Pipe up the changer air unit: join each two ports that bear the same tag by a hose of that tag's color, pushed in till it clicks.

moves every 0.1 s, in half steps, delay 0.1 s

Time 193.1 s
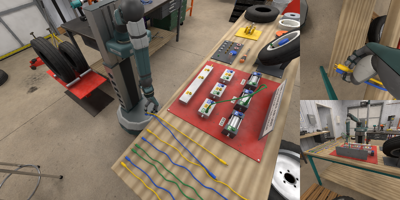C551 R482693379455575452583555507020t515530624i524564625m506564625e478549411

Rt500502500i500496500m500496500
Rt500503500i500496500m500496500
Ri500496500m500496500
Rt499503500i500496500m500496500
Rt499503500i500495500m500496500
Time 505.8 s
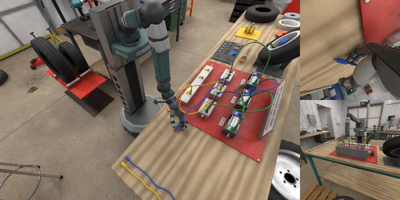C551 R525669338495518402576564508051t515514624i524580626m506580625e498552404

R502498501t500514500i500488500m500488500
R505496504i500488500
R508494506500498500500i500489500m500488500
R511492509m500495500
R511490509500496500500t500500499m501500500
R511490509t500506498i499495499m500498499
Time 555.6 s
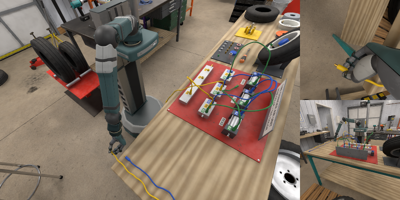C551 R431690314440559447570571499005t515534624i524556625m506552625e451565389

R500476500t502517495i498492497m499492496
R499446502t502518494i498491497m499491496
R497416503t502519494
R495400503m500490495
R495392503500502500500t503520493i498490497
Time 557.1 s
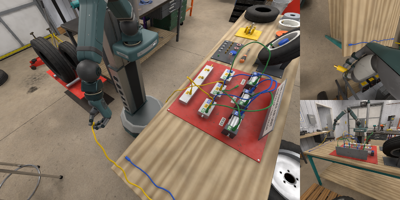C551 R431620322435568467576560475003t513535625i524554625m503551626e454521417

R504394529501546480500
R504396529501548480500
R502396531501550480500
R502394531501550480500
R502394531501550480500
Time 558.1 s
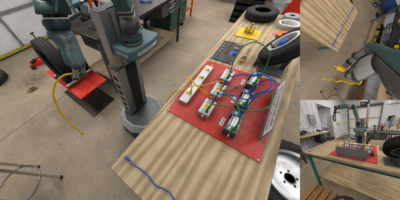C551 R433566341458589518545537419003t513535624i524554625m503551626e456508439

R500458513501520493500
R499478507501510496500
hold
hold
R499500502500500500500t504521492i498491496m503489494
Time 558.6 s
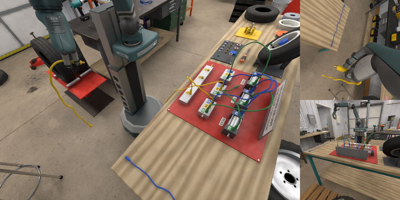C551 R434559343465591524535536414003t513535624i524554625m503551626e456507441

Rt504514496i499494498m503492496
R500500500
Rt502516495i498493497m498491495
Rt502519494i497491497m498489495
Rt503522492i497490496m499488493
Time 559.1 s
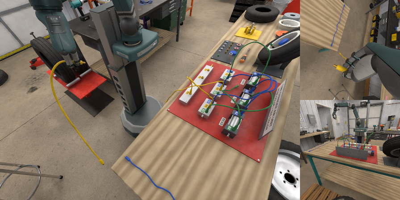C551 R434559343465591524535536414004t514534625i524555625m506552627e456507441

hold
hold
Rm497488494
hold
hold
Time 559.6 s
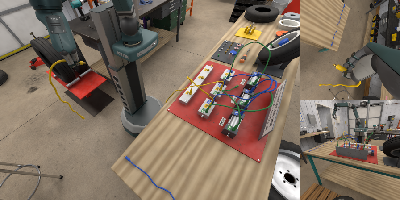C551 R434559343465591524535536414004t515534625i524555626m509552627e456507441

hold
hold
hold
hold
hold
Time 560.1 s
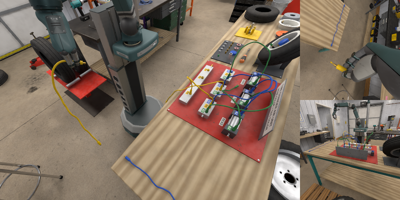C551 R434559343465591524535536414004t515534625i524555626m508552627e456507441

R514500520500502500500
R530502542500504497500
R549502568501504496500
R562504582505506494500t502523492i497489496
R568504587505506494500
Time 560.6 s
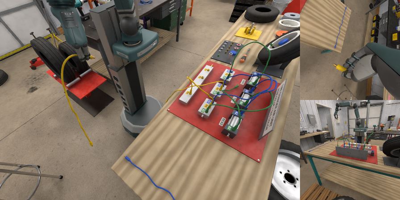C551 R441559354468591525534536413004t515534625i524555626m508552627e458504450

R568504587506504492500t502526490i497488495m497486492
R569504588508502494500t503528488i497486494m497485491
R572506588512502495500t503529488i497485494m497484491
R572506585515500495500
R572506585520498496500
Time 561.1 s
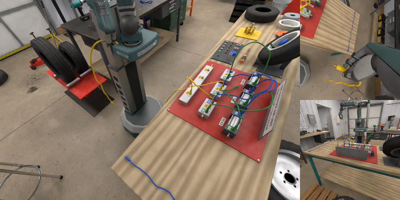C551 R459561377474591532534540415003t514535625i524554626m507551627e462502470

R575506585523496498500
R576506583524494500500
R576506583526490501500
R578506585527488505500
R578506585526484506500
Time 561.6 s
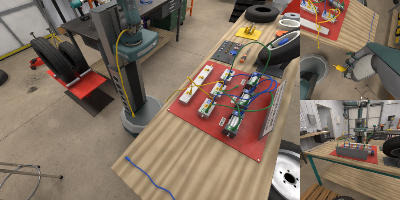C551 R478563400472583548539555427003t515534625i524554626m508551627e460502481

R578506585523480509500
R576506586521476510500
R574506586515474510500
R569506585509470508500
R566506586503468505500
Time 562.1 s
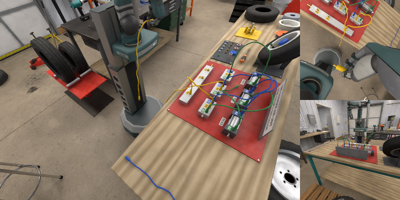C551 R498564424455571554547570447003t515534625i524554626m508551627e455503482

R566504586502466504500
R566504586502464504500
R565504584499464502500
R564506586496466499500
R562510587495468493500
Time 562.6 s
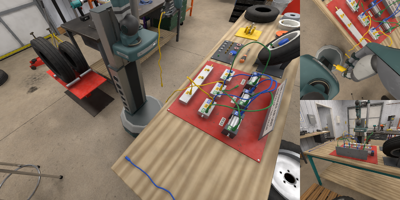C551 R516565448438569536559572464003t516534625i525554626m508551627e450503477

R562516584493470486500
R559534576494472479500
R550548564494476476500
R533536539497486482500
hold
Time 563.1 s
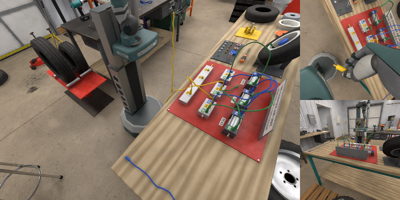C551 R530574467441579517576561478003t516534625i525554626m508551627e450502472

R504502501t502527489i496487494m497486492
Rt501523492i497489496m497488494
hold
hold
Rt501520493i497490496m499489494
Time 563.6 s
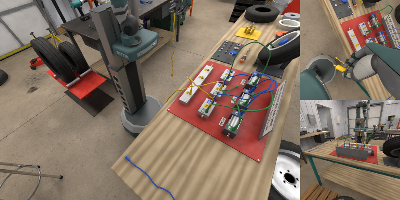C551 R531575468443580517577559478003t516534625i525554626m507551627e450502472

Rt501518495i497491497m498490495
Rt500514496i498493498m498492496
R503508503500500497500t500516495i498492497
R517542517499494486500t500513496i499493497
R529576530498488477500t500512497i499494498m500493496
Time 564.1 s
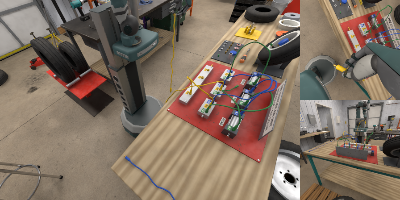C551 R532576469445582516579558478004t516534625i524554626m506551627e450502472

R535594535498484472500
R540598534499484467500
R547594525497482463500m499492496
R559586514495478459500
R574570497489472457500
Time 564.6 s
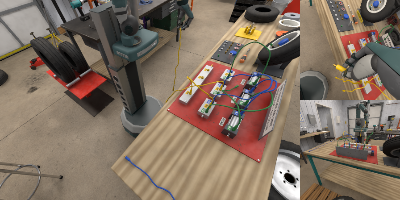C551 R544601476467594507594534490004t516534626i525555627m507552627e453502471

R583554479482468456500
R589534463477466459500
R591518454470466464500
R592506447466466466500
R592504444462466468500
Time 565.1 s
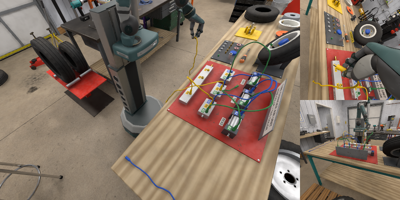C551 R567611467501599484599501516004t516534626i525555627m507552627e469502470

R593504443459468471500
R593510443458470472500
R592518444457472474500
R591530449455474475500
R588544452456476478500
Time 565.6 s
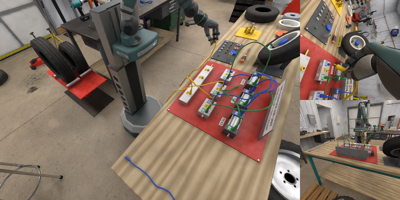C551 R593614453532583455589489545004t516534626i525555627m507551627e488506468

R586556455457480482500
R582568462462482486500
R577578468466486487500
R572584472469488490500
R566586475471488491500
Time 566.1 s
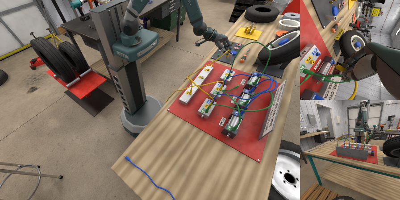C551 R615629442551559438579496561003t515534626i525555627m507551627e515521463

R554582480478492492500
R540576484484494494500
R525566490
R512556495
R505542497498500499500
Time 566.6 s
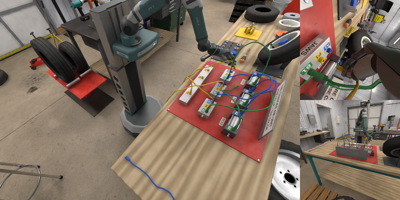C551 R626648437557547433576502565001t516535626i524552626m507550627e533541459

R501528498
hold
R500504500
Ri499496499
hold
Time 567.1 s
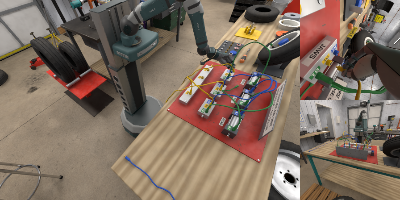C551 R627654437557547432576502565001t516535626i524552626m507550627e536547458

hold
hold
hold
hold
R502492501505502512500
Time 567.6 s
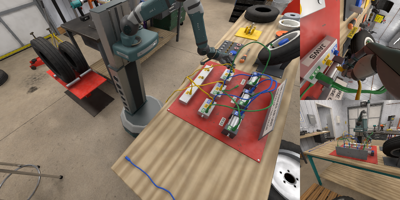C551 R627654437557547432576502565001t516535626i524551626m507550627e536547458

R504484501512504526500
R506480500517506538500
R508482499521508547500
R508492499521510547500
R507506501519510542500
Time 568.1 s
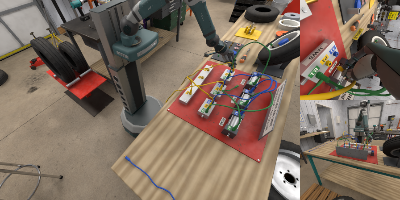C551 R627651437537569437576516562001t517535626i524552626m507550627e532540459

R504510501513508534500
R502508501509506523500
R500504500505504512500
R500502500
hold
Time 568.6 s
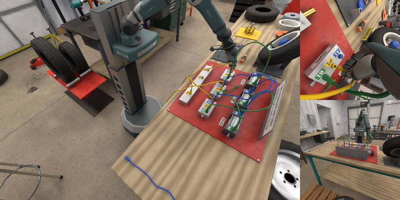C551 R628653437516580443575528560000t517535626i524552626m507550627e534543458

hold
hold
hold
R501502498500498506500
R504502498501498511500
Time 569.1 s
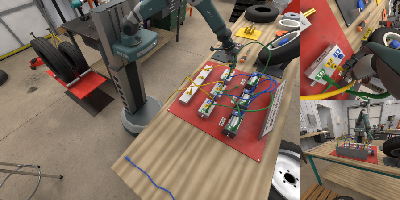C551 R627653437516580443575528560000t517535626i524552626m507550627e534543458

R504502498501498511500
R501502498501500508500
R500504500
R500506500
R500510500
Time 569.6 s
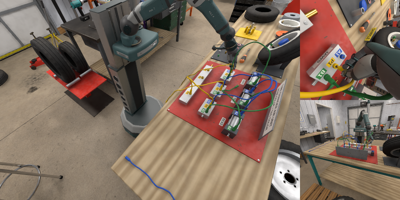C551 R628654437511582443572533561000t517535626i524552626m507550627e535546458

R500510500
R500508500
hold
hold
hold
R500502500
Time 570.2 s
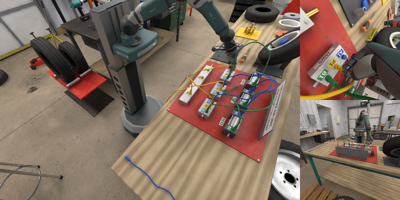C551 R628656437511582443572533561000t517535626i524552626m507550627e536547458

R500506500
hold
hold
hold
Rt499510497m499495498
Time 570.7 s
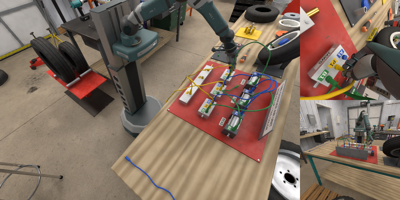C551 R628657437511582443572533561000t517535626i524552626m507550627e536547458

Rt499505498i499502499m500501498
Rt498500499i500508501m500508499
R500500500t498498499i501510501m500511499
Rt498497499i500507499m500510499
Rt498498499m500505500
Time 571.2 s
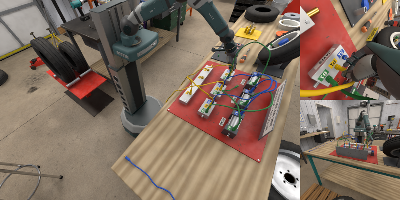C551 R628657437511582443572533561010t516534625i525559627m506558625e536547458

Rt498499499i499500499
hold
R497500500498500493500
R497502500496500483500
R496504499493500471500
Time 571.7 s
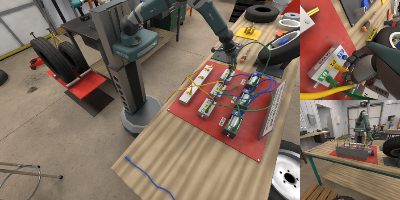C551 R628657437513581443573531561014t515531624i524560625m507561625e536547458

R494506498493500459500t500502500
R493508496491500455500
R493506496492500457500
R494506498494500464500
R496504499494500474500t500501500
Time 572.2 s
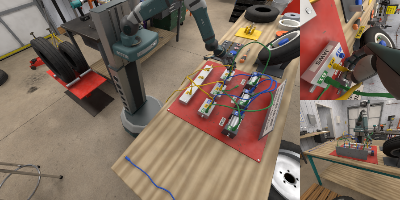C551 R627658436540568438580507559013t514533624i524560625m507561625e535545458

R498504499496500483500t500499500i500495500m500495500
hold
Rt501499500i500495500m500495500
Ri500500499m500495500
Rm500495500
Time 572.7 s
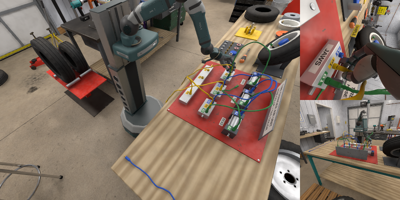C551 R627658436547562437581500559009t515532624i524557626m507556625e536547458

Ri500501500m500495500
Rt500503499i499498500m500499499
Rt501509498i499494499m499498498
Rt501512497i499493498m499496497
hold
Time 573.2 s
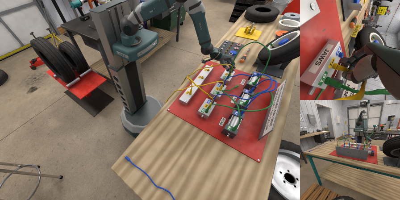C551 R627659436547562437581500559005t515534624i524557626m506552625e536547458

Ri499493498
Rt501510497
Rm500496498
Rt501511497i498493498
Ri498492497
Rt501512496m500495498
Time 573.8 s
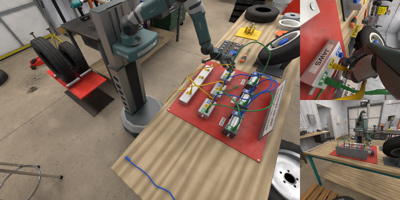C551 R627659436547562437581500559004t515535624i524556626m506551624e536547458

hold
Rt502519493i497489496m499492496
R498502499t503523491i497487495m499490495
R498508499t503524491
R498516499i497486495m499490495
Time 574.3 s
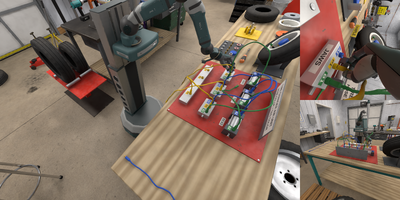C551 R627659436547562437581500559003t515535624i524556626m506550624e536547458

R498524499t503526489i497485494m498489494
R497530500t504527489m497488494
R497534500i496485494
R496536499
R494536500
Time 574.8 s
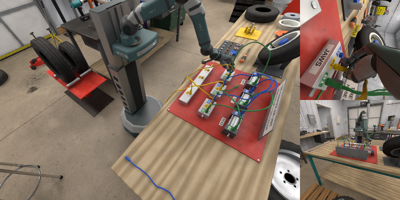C551 R628659436548561437581499559002t513534624i525554625m508549624e537549457

hold
hold
R493520499
R493506499t507526490m498491495
R493500499t507525491i498487495
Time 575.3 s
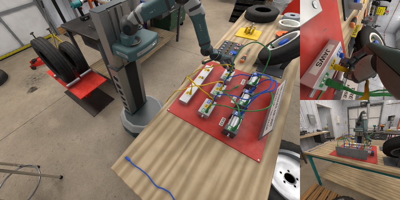C551 R628660436548561436580499559001t511535624i522554625m508548624e537549457

R493496499m497491495
Rt505524491
R494498500m497490495
hold
Rt505522492
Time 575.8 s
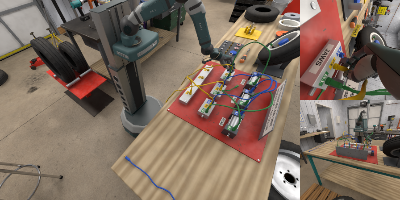C551 R628659436547562437581500559001t512536624i523556626m505547624e536548458

hold
Rt505515495i499491497m502500499
Rt504502499i500501499m502509501
Rt503494500i500509500m502518502
Rt502492500i500509499m501519501
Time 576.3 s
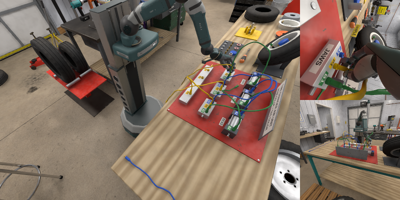C551 R627659435547562437581500559004t513535624i524558626m505550624e536548457

Rt502492500i500508499m502515501
Ri500503499m501505500
Rt500499500
Ri500499500m500498500
hold
R499498502t500498500i500502500m500502500
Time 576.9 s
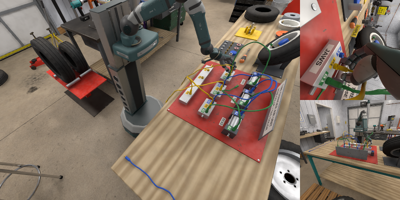C551 R627659436547562437581500559023t515528624i524566625m506566625e536547458

R492490509500498500500
R484478518
R469462527500496500500
R454448526500496500500t500499500
R439434516
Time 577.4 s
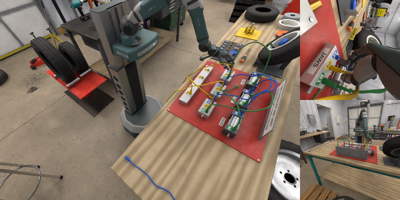C551 R622653440548562438579500561027t515526624i524568625m506568625e534542459

R430424506
R421422501502502504500
R415428501503504508500
R408442506508506515500
R403454509512508520500
